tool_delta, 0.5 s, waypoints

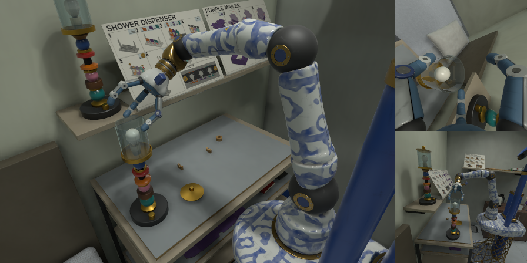R -207 321 606, -64 55 -54, -77 -41 49, 107, tips 0 -61 147, 53 30 146, -54 31 147. Base. Camera 734, -3 54 84, 100 5 0

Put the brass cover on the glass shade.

R471498437480486499477t500513500i489494500m510494500 B500500500
